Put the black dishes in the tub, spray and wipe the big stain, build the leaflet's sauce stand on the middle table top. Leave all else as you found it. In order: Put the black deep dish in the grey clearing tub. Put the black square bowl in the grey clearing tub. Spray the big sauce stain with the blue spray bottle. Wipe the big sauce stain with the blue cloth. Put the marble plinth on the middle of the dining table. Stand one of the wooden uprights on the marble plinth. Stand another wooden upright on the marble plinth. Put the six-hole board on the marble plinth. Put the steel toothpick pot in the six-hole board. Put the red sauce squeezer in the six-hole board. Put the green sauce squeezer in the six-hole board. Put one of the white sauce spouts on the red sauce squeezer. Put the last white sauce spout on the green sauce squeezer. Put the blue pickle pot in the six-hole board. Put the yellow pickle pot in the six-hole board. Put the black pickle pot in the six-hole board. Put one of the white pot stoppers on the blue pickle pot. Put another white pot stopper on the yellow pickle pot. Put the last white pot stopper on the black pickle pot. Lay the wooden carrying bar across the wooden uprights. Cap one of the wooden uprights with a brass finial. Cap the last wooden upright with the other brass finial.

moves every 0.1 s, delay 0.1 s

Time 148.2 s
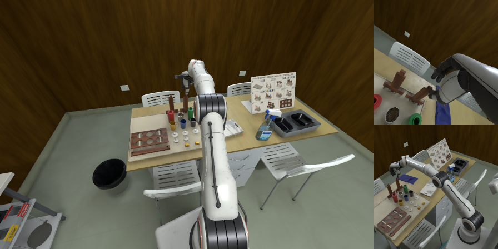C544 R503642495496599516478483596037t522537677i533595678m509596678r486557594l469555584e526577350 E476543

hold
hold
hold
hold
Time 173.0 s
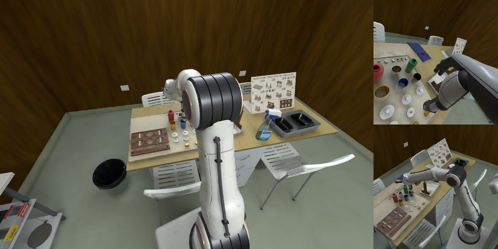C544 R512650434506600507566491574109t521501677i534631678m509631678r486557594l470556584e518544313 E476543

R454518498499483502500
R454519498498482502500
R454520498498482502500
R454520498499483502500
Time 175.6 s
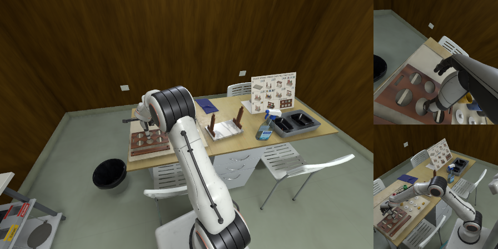C544 R439683429500600499477501597109t521501677i534631678m509631678r486557594l470556584e498559327 E476543

R501499500
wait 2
R501509499t500505500i500496500m500495500
R501519499
R501521499t500505500i500496500m500495500
R501515500500499500500t500505500i500496500m500495500
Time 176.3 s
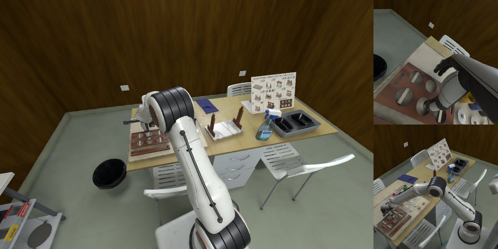C544 R439687429500600499477501597102t521505677i534628678m509627678r486557594l470556584e497561329 E476543

R501507499i500496500m500495500
Rt500504500i500496500m500495500
Rt500504500i500496500m500495500
R501499500t500504500i500496500m500495500
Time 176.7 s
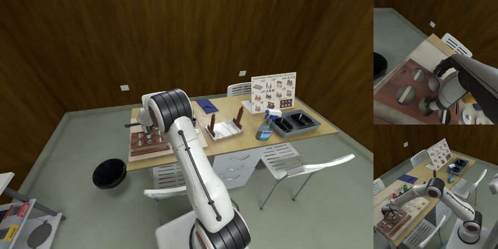C544 R439691429500600499476501597092t521509677i534624678m509621678r486557594l470556584e496563330 E476543

Rt500504500i500496500m500495500
Rt500504500i500496500m500495500
Rt500504500i500496500m500495500
Rt500504500i500496500m500494500
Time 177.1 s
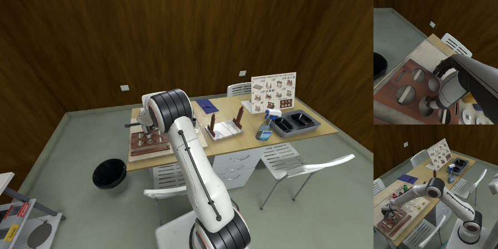C544 R439691429500600499476501597082t521514677i534619678m509615678r486557594l470556584e496563330 E476543

Rt500499500i500495500m500500499
Ri500495500
Ri500495500
R501497499t500502500i500500499m500499500
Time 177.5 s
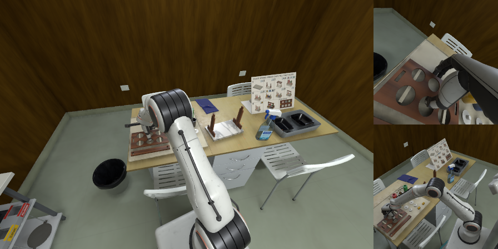C544 R439691429500600499476501597079t521514677i534613678m509614678r486557594l470556584e496563330 E476543

R501487499t501514499i500495499m500494499r500500498l500500499
R502474500t501526497i499490499m499488498r500500496l500500496
R508461501500499500500t502533495i499485498m499485497r500500496l501500496
R515455501500498500500t502527495i499483498m499484497r500500496l501501496
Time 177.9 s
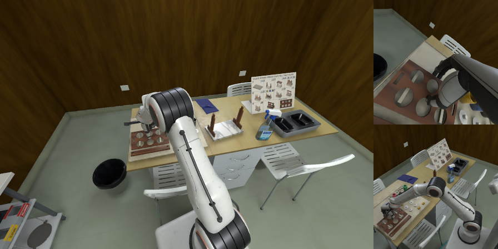C544 R440686429500600499476501597061t522526676i533608677m509608677r486557592l470556583e497560328 E476543

R521454502500497500500t501519496i499485498m500486498r500500496l501501496
R520465502499497500500t498487504i501503502m501503503r500500505l500499504
R511482501t498487505i501503502m501503504l500499506
Rt498490504i501502502m500501503
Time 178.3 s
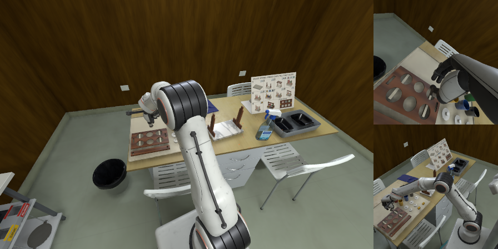C544 R447668431500600500473500596021t523550672i532592676m509592675r486557588l470556579e505552322 E476543

R500500500500500500500m500497501
R501499500t500504500i500496500m500495500
Rt500504500i500496500m500495500
Rt500503501i500496500m500495500
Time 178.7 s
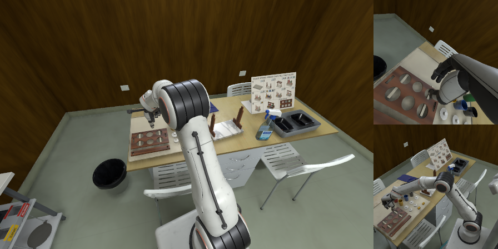C544 R447667431500600499472501596032t521540676i533593678m509594678r486557594l470556585e505552322 E476543

Rt500502500i500496500m500495500
Rt500503500i500496500m500495500
Rt500504500i500496500m500495500
Ri500496500m500495500
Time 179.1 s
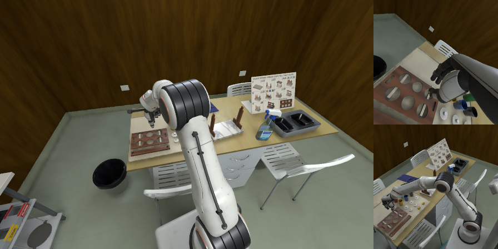C544 R448667431500600499472501596022t522544676i533588678m509587678r486557594l470556585e505552322 E476543

Rt500503500i500495500m500495500
Rt500504500i500495500m500495500
Rt500504500i500495500m500495500
Rt500504500i500495500m500495500
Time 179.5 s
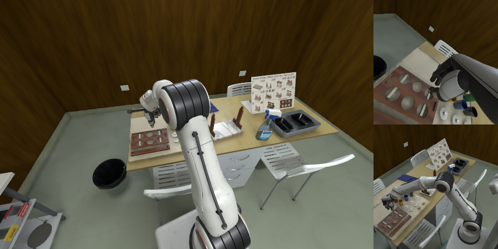C544 R448667431500600499472501596012t522548677i533583678m509581678r486557594l470556585e505552322 E476543

Rt499504500i500495500m500495500
Rt499504500i500495500m500496500
Rt500499500i500504500m500506500
R500501499t500492500i500511500m500513500
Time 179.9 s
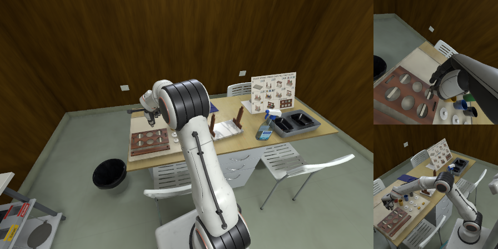C544 R448667431500600499472501596001t521553677i534577678m509575678r486557594l470556585e505552322 E476543

R499503499t500486500i500516500m500518500
R498504499t500483500i500518500m500518500
R497504498t500482500i500518500m500517500
R497506498500501500500t500482500i500518500m500517500
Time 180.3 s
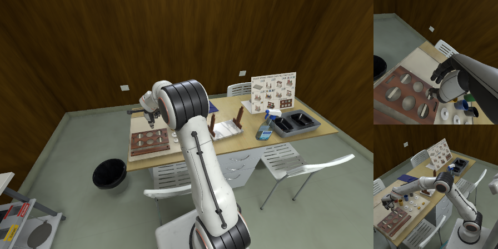C544 R447668431500600499472501596030t521541677i533592678m509593678r486557594l470556585e505552322 E476543

R497507498t500482500i500517500m500517500
R497507498t500482500i500517500m500518500
R496507498t500482500i500517500m500518500
R496508498500501500500t500483500i500516500m500516500
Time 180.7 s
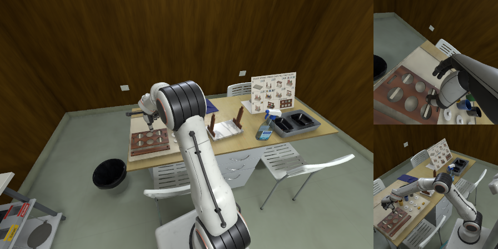C544 R445671430500600499473501596075t521518677i533615678m509615678r486557594l470556585e503554323 E476543

R496508498
R496509498
R496508498501501500500
R497507498
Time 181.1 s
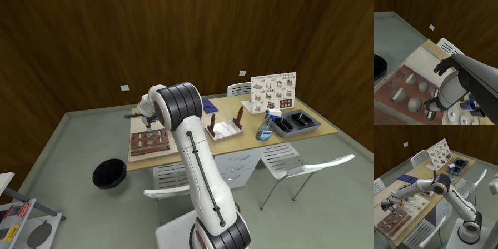C544 R443676429500600499474501597107t521502677i534630678m509630678r486557594l470556585e501555324 E476543

R497507498500501500500
R497507499
R497505499
R498504498
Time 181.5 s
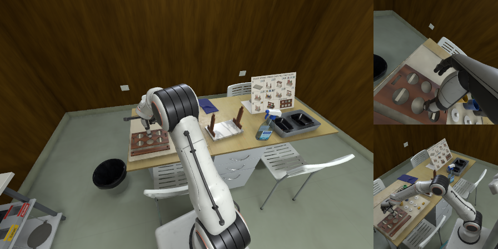C544 R441679429500600499476501597108t521501677i534631678m509631678r486557594l470556585e499557326 E476543

R499504498
R499504499
R499502499500501500500
R499501499
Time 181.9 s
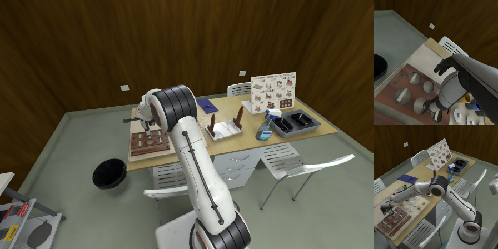C544 R440681429500600499475501597108t521501677i534631678m509631678r486557594l470556585e498558326 E476543

R500501499
hold
hold
R501499500
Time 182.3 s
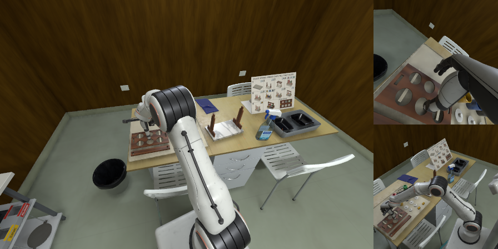C544 R440682429500600499476501597108t521501677i534631678m509631678r486557594l470556585e498558326 E476543

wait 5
R500499499
hold
hold
hold
R501509499t500505500i500496500m500495500
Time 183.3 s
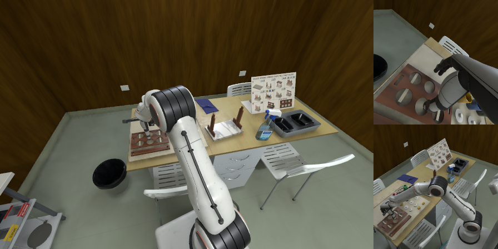C544 R439682428500600499476501597108t521501677i534631678m509631678r486557594l470556585e498559326 E476543

R501519498
R501522498t500505500i500496500m500495500
R500516499t500504500i500496500m500495500
R501508500t500504500i500496500m500495500
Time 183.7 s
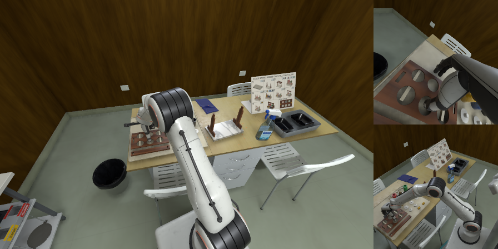C544 R440690428500600499476501597099t521506677i533626678m509625678r486557594l470556585e496561329 E476543

R501501500t500504500i500495500m500495500
Rt500504500i500495500m500495500
Rt500504500i500495500m500495500
Rt500504500i500495500m500495500
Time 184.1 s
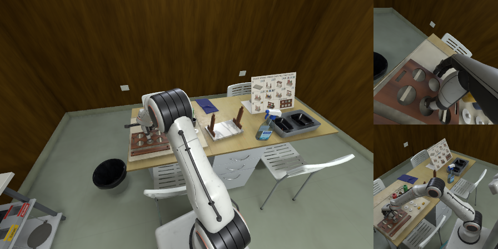C544 R439691428500600499476501597087t521511677i533620678m509619678r486557594l470556585e496562330 E476543

Rt500504500i500495500m500495500
Rt500504500i500495500m500495500
Rt500504500i500495500m500495500
Rt500499500i500495500m500500499
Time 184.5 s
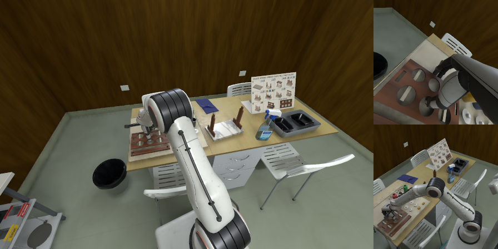C544 R439691428500600499476501597078t521515677i533614678m509614678r486557594l470556585e496562330 E476543

Rt500501500i500499500m500499500
Rt501513499i500496499m500494498r499501498l500500498
Rt501526498i499490499m500488498r500500496l501500496
Rt502534495i499485498m500485496r500500496
Rr500500496l501501496
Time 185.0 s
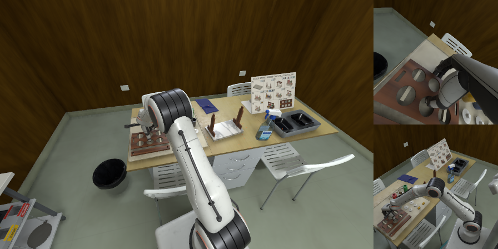C544 R439691428500600499476501597075t522517677i533612678m509612678r486557591l470556582e496562330 E476543

Rt502533495i499483498m499482497r500500496l501501496
Rm499482496r500500496
R501497499r500501496l500501497
R501488499r500501496l500501497
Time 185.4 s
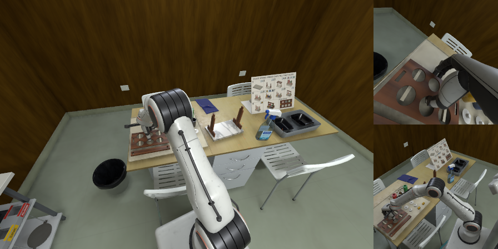C544 R439691428500600499476501597074t522517677i534612678m509612678r486557586l470557578e496562330 E476543

R502477499
R508467499501499501500r499501496l500501497
R514460498
R520458499501498500500
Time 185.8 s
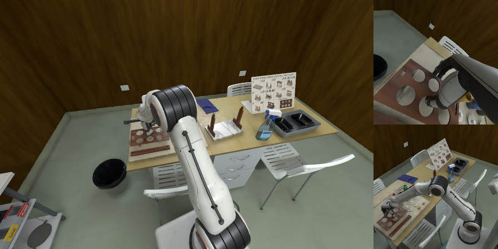C544 R442681428500600500476499597074t522517677i534612678m509612678r486558582l470558574e499558326 E476543

R524459499r500502498l500501498
R529462502500498500500
R533465504500498501500
R537469506500498500500r499502499
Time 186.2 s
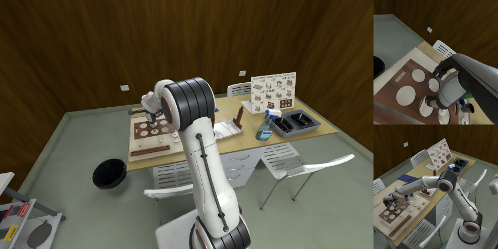C544 R452664429499600502473498596074t522517677i534612678m509612678r486560580l469559572e507549318 E476543

R539472506500498500500
R541475508500498500500
R542478509
R543481509500499500500
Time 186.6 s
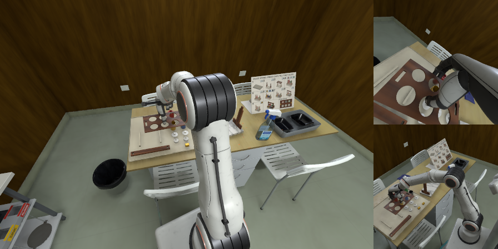C544 R470652432499600503470497595074t522517677i534612678m509612678r485561579l469560572e516544313 E476543

R543482509500499500500
R544483510500498500500
R544485511
R544488512500499499500
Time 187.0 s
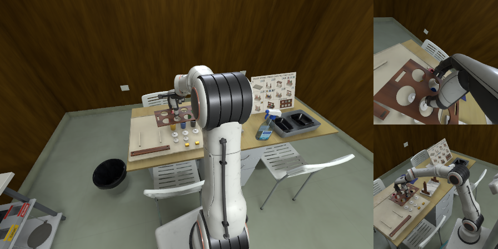C544 R488645437498600503468496595074t522517677i534612678m509612678r485561579l469560572e523542311 E476543

R544489511500499499500
R545490511
R546490511500499499500
R545491512
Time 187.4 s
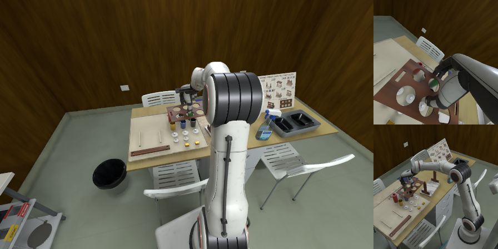C544 R508640442498600503467497594074t522517677i534612678m509612678r485561579l469560572e528543313 E476543

R545493512500499500500
R545494511
R546494511
R545495511500499499500
